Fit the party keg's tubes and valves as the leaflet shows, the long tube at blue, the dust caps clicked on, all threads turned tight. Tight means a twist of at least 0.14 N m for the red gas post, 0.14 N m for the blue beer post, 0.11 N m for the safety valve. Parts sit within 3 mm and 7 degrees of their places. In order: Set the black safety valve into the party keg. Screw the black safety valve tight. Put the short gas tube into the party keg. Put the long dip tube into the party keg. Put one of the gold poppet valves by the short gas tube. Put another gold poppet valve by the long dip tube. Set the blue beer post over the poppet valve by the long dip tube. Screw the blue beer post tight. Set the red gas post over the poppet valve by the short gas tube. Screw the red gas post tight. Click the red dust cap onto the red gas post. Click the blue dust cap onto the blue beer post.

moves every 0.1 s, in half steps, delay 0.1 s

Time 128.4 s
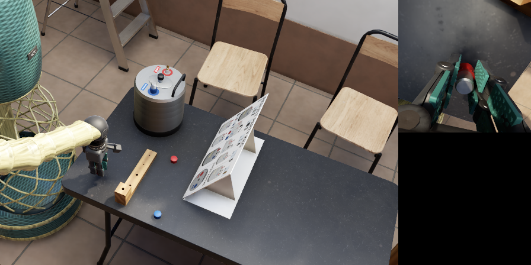C549 R440862511500600500474501404022e381744427

R519404531498476500500e505446515
R525408538500468502500
R528414543500464502500
R531422548500464500500
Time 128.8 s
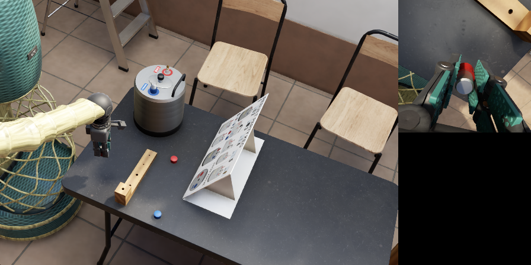C549 R445841518500600500494500400022e381732429

R534426552500464500500
R537428555500464500500
R538432559500464500500e540470534
R539438563500466500500
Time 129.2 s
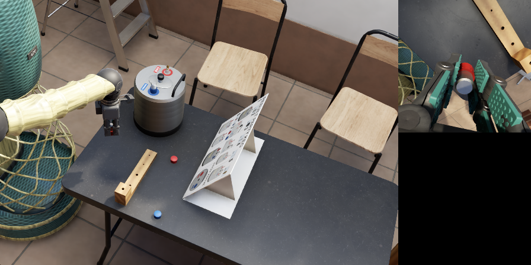C549 R452824529500600499522499402022e388722437

R543442564502464500500
R546444568502464500500
R544448570500464500500
R545452572500464500500
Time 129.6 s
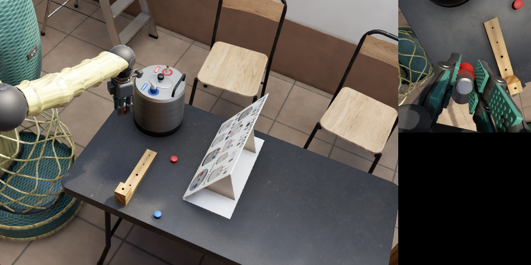C549 R462811544500600500548500412022e399716447

R547458574500464500500
R549462573500464500500e557498555
R549466575502464500500
R550472577502466500500
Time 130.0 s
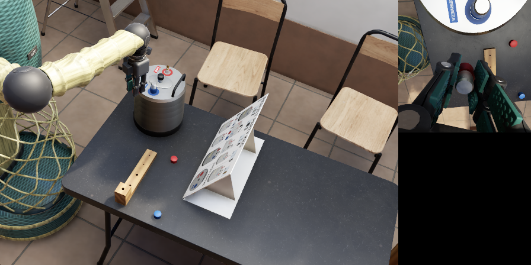C549 R472802561500600499570500429022e412713460

R551478581500466500500
R553482583500466498500
R554490586502470498500
R554496586502478500500
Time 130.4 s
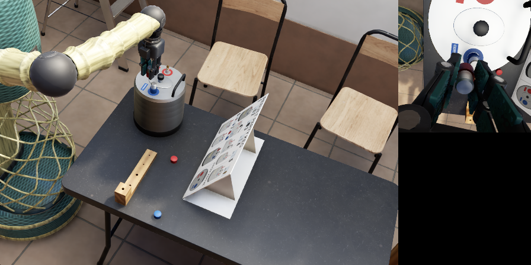C549 R484797579500600499586500450022e424713475

R556506586500488500500
R555514584500494498500
R544520570
R532520552
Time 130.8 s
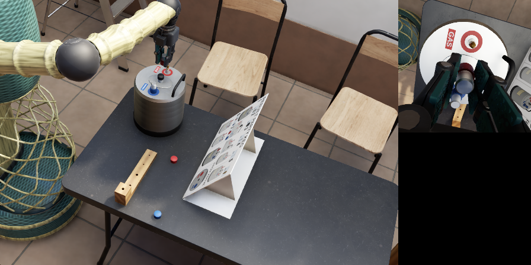C549 R496799598499600499591501458022e436716494

R518512525
hold
hold
hold
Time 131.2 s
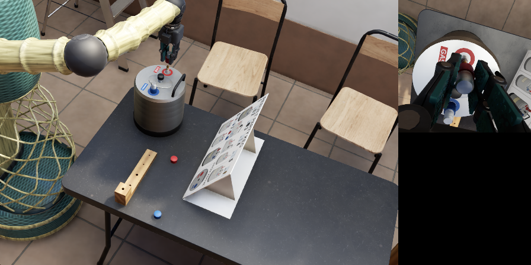C549 R499801603500600500591500458022e440718501

hold
hold
R498518500
R498538500
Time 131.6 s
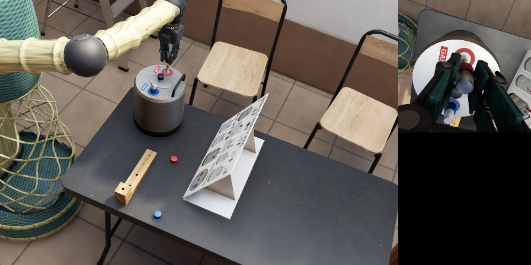C549 R499802603500600500591500458022e440718501

R500544502
R500536500
R500518500
R500504500
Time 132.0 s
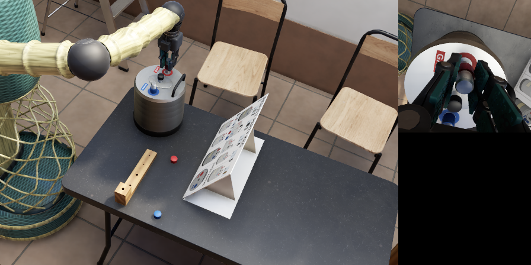C549 R499810603500600499591500458022e442722501

hold
hold
R498502500
R498504500
R500506500
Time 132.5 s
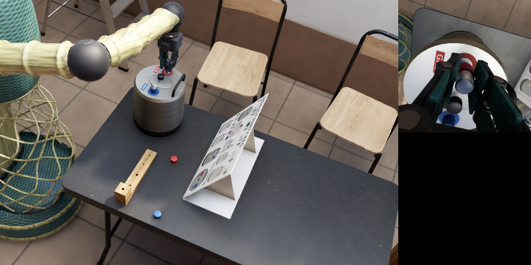C549 R499811603500600500591500458022e442723501

R500506500
R500506500
R500508500
R500508500
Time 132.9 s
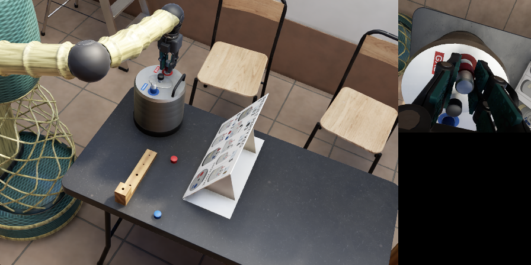C549 R499812603500600500591500458022e442723501

R500510500
R500508500
R500506500
R500504500
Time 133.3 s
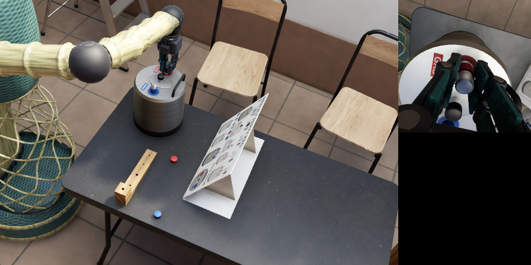C549 R499814603500600500591500458022e443724501

R500504500
R500504500
R500506500
R500508500
R500500500
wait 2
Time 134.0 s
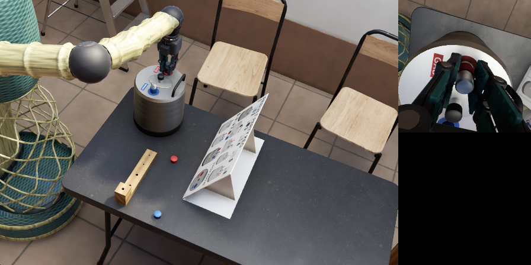C549 R499815603500600500591500458022e443725502

hold
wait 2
R500500500500532500500
R500502500500566500500
R500502500500586498500
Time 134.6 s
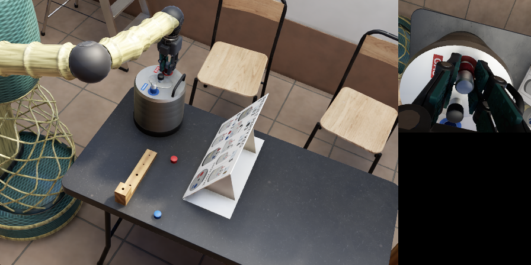C549 R499815603500600500586500449022e443724502

R500502500500598498500
R500502500500602500500
R500502500498602500500
R500502500498604500500
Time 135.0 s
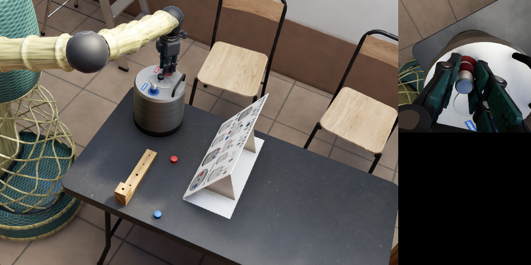C549 R499815603500600500532500405022e441717505

R500502500498606500500
R500502500498606500500
R500502500498606500500
R500502500498608500500
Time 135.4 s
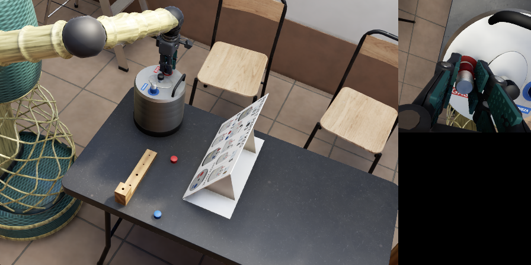C549 R499815603500600501453501412022e439708511

R500502500498608500500
R500502500498608500500
R500502500498604500500
R500502500498596500500
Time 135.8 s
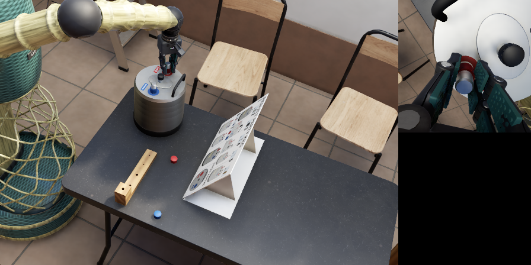C549 R499815603500600501403501475022e435698519

R500504500498580500500
R500502500498550502500
R502502500498518502500
hold
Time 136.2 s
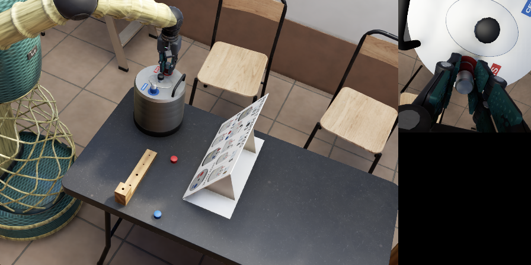C549 R499815603501600501406500533022e432691527

hold
R500500500500500500500
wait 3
R500500500500500500510
hold
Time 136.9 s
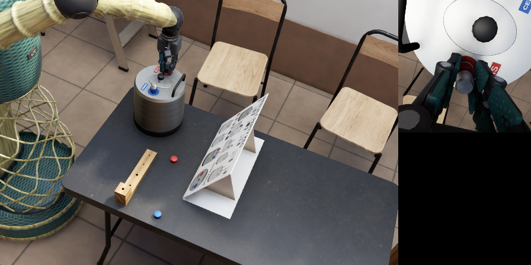C549 R499815603500600500406500535022e432690528

hold
hold
R500500500500492500500
R500502500500464500500
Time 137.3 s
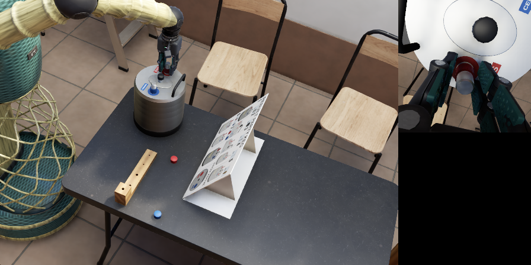C549 R499815603500600500406500535032e432690528

R500502500500436500500
R500502500500414500500
R500500500500402500500
R500500500500398500500
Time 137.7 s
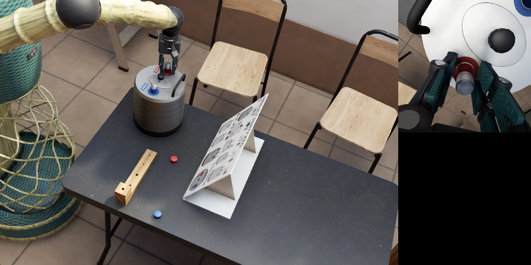C549 R499815603500600500400500491032e435696521

R500500500500398500500
R500500500500398500500
R500500500500396500500
R498500500500398500500
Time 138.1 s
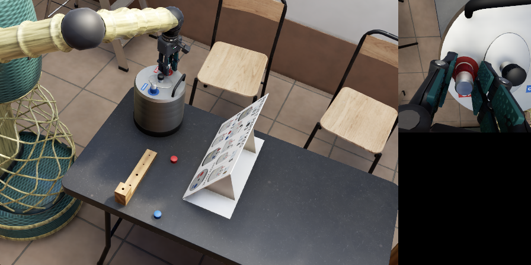C549 R499815603500600500437500423032e438706512

R500500500500398500500
R500500502500398502500
R500500502500398502500
R500500500502396500500
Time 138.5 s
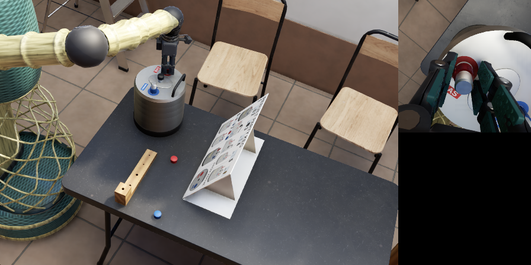C549 R499815603500600500511500401032e441716506

R498500500502398500500
R498500500500398500500
R500502500500396500500
R500502502500396500500
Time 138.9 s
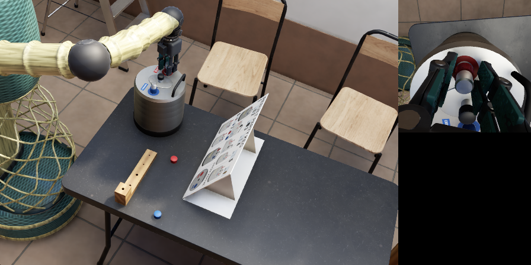C549 R499815602500600500578500438032e443724502

R500500500500396500500
R500500500500396500500
R500500502500398500500
R498500502500398500500
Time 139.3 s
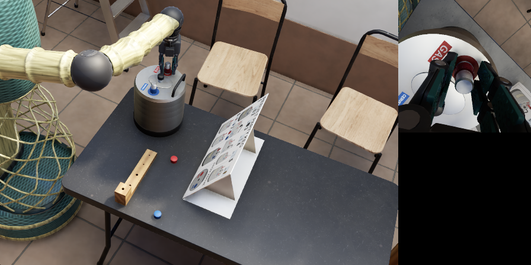C549 R499815602500600500599500514032e444731499

R500500500500398500500
R500500500500398500500
R500500500500398500500
R500498500500400500500
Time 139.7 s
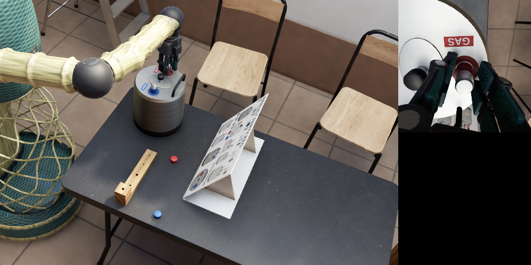C549 R499815603500600500560500580032e445736497

R498500500500402500500
R498500500500412500500
R500500500500428500500
R500500502500458500500
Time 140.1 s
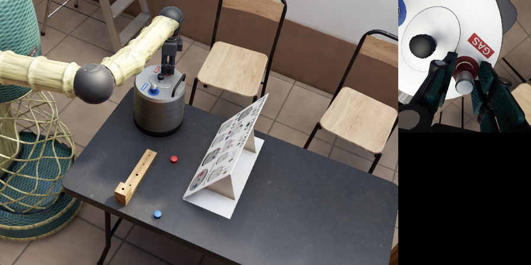C549 R499815603500600500491500600032e445740496

hold
hold
R500500500500500500468
hold
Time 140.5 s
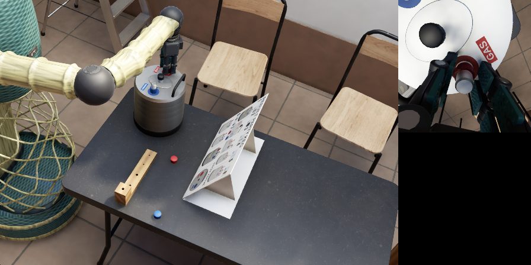C549 R499815603500600500472500596032e445741496

hold
hold
R500500500500506500500
R500500500500532500500
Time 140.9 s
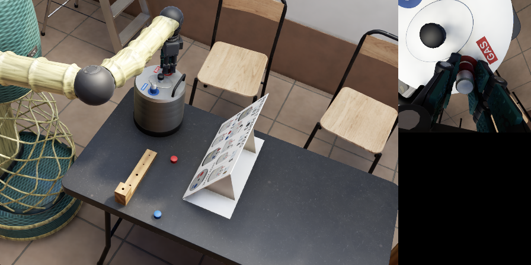C549 R499815603500600500472500596023e445741496

R500500500500560500500
R500500500500582500500
R500500500500594500500
R500500500500598500500e499486504
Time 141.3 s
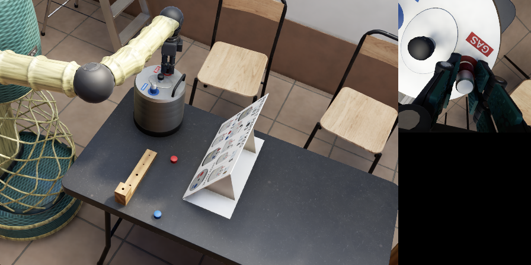C549 R499815603500600500514500599023e445739497

R500500502500600500500
R500500502500602500500
R500500502500602500500
R500500502500602500500
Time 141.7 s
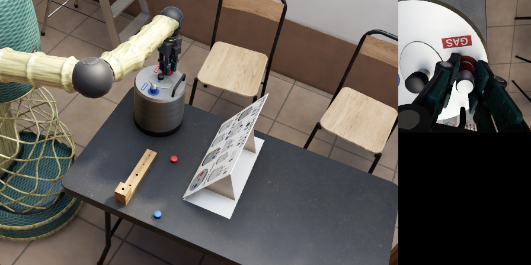C549 R499815602500600500579500561023e445734498

R500500502500604500500
R500500502500604500500
R500500502498604500500
R500500502498602500500
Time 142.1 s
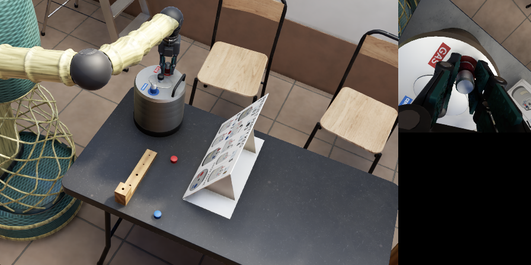C549 R498815602500600500599500486023e443728500

R500502502500602500500
R502502502500604500500
R502502500500604500500
R502502500500604500500
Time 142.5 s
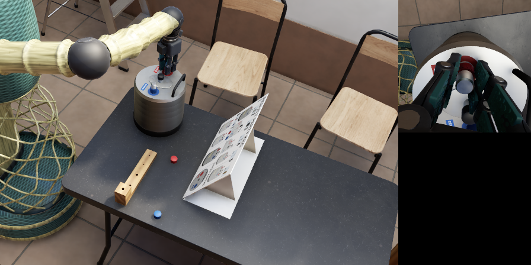C549 R498815603500600500560500420023e442721503

R502502500498602500500
R502502500498602500500
R502502500498602498500
R502502500498602498500
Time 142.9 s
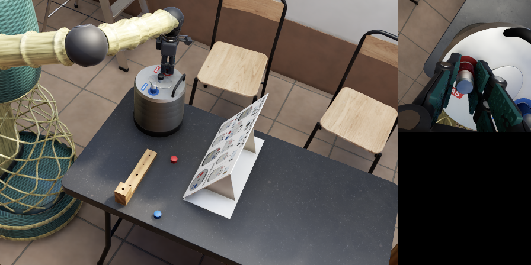C549 R498815603500600501484501401023e440713507

R502502500498602500500
R502502500498604500500
R502502498498602500500
R500502498498604500500
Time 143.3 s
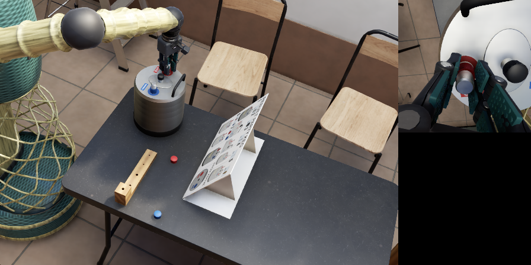C549 R499815603500600501419500442023e438704514

R500502498498604500500
R500502498498590500500
R500502498498576500500
R500502498498544500500
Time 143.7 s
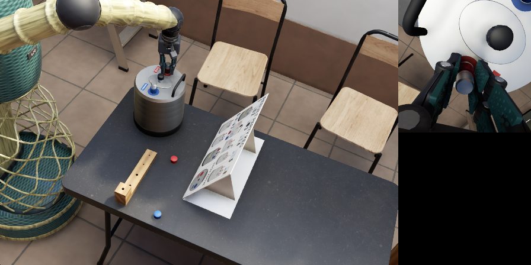C549 R499815603500600501401500514023e434694523

R500502498498516500500
hold
hold
R500500500500500500500
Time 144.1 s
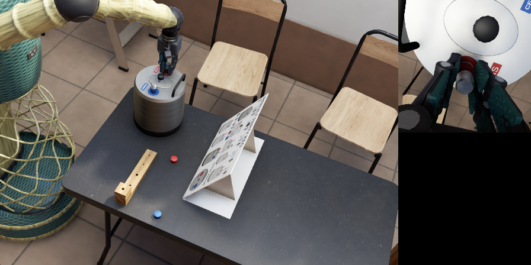C549 R499815603501600501406500534023e433692526

hold
hold
hold
R500500500500500500510
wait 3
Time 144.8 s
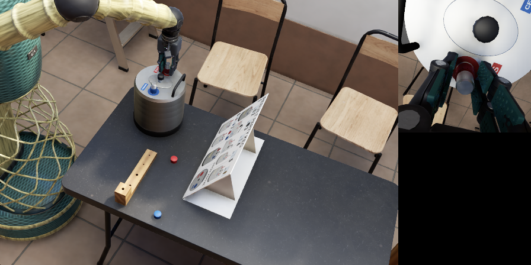C549 R499815603501600501406500535033e433692526

R500500500500498500500
R500500500498476500500
R500500500498446500500
R500502498500420500500
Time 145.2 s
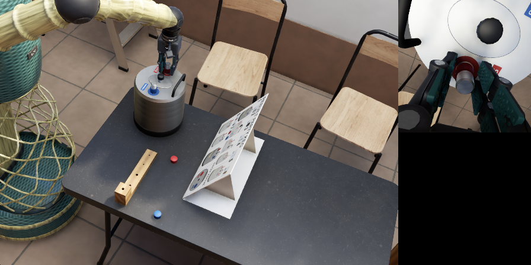C549 R499815603500600500402500521033e433693526

R500502498500406500500
R500500500500398500500
R500500502500396500500
R498500500500398500500
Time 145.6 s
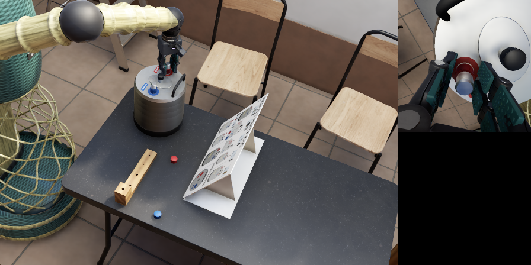C549 R499815603500600500413500451033e437701516

R500500500500396500500
R500500500500396500500
R500500500500396502500
R498502502500398502500
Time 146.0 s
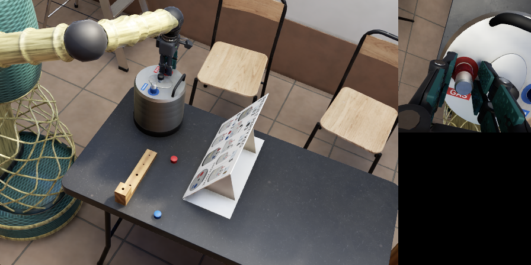C549 R499815602500600500475500403033e440711509

R500502502502398500500
R500500500502396500500
R500500500500398500500
R498500500500396500500
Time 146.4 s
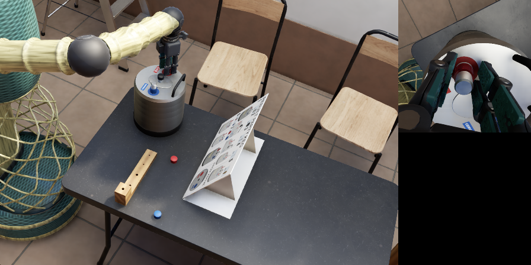C549 R499815603500600500551500414033e442720503

R500500500500396500500
R500500500500398500500
R500500500500396500500
R498500502500396500500
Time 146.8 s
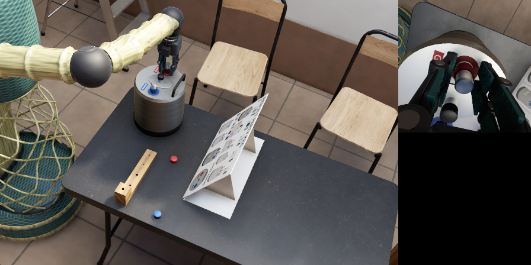C549 R499815602500600500597500477033e443728500

R498500502500398500500
R500500502500396500500
R500500500500396500500
R500500500500398500500
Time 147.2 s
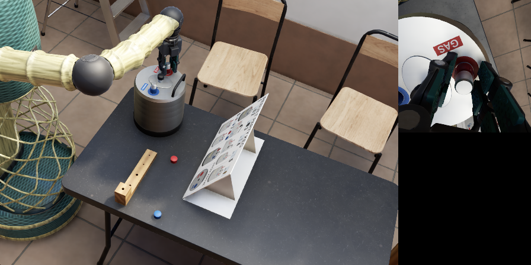C549 R499815603500600500584500554033e445734498

R500500500500400500500
R500500500500402500500
R500500500500402500500
R500500500500408500500
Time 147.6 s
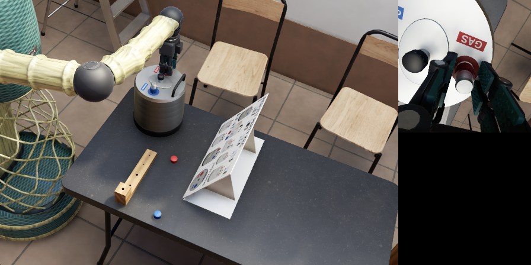C549 R499815603500600500523500597033e445738497

R500500500500418500500
R498500500500442500500
R498500502500474500500
hold
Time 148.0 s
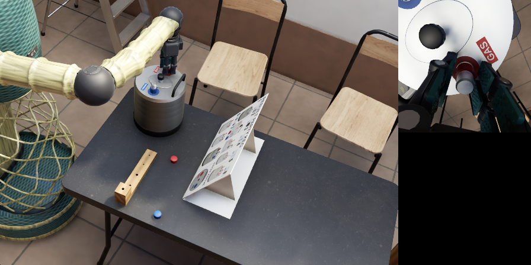C549 R499815602500600500471500596033e445742496

hold
R500500500500502500467
hold
hold
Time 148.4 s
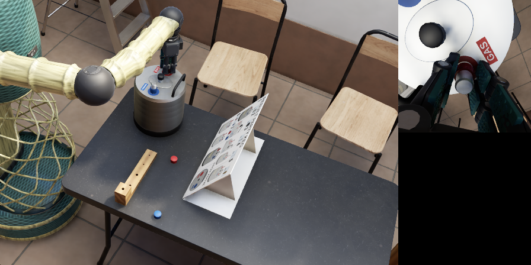C549 R499815603500600500471500596023e446742496

hold
R500500500500516500500
R500500500500546500500
R500500500500572500500
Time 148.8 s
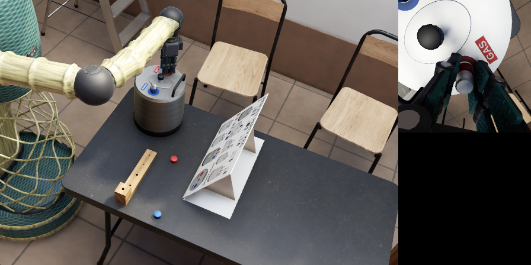C549 R499815603500600500481500598022e445741496

R500500500500588500500e499488504
R500500500500596500500
R500500500500600500500
R500500500500602500500
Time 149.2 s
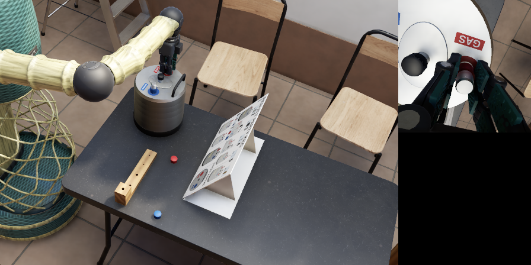C549 R499815603500600500547500588022e445738497

R500500500500604500500
R500500502500602500500
R500500502500604500500
R500500502500604500500
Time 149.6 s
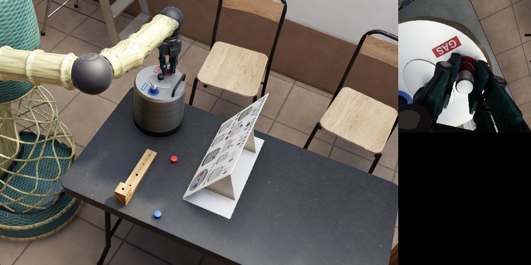C549 R499815602500600500596500528022e444732498

R500500502500604500500
R500500502500602500500e498480511
R500500502500602500500
R500500500500602500500
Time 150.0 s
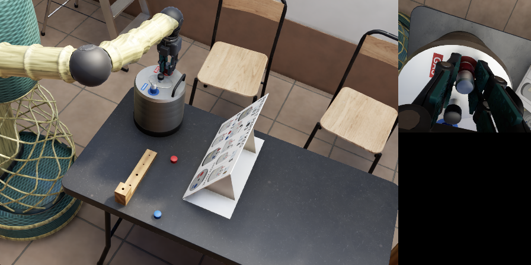C549 R498815603500600500587500450022e443727500

R500500500500602500500
R500500500500602500500
R502502500500604500500
R502502500500604500500
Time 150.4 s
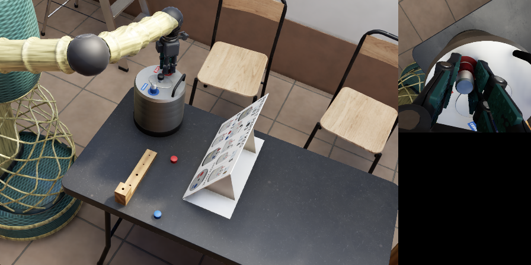C549 R498815603500600500526500403022e442720504

R502502500500602500500
R502502500500602500500
R502502500498602500500
R502502500498604500500
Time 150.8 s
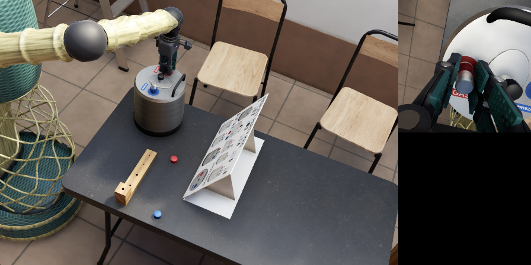C549 R498815603500600500449500414022e440711508

R502502500500602500500
R502502500498604500500
R500502498498604500500
R500502498498598500500
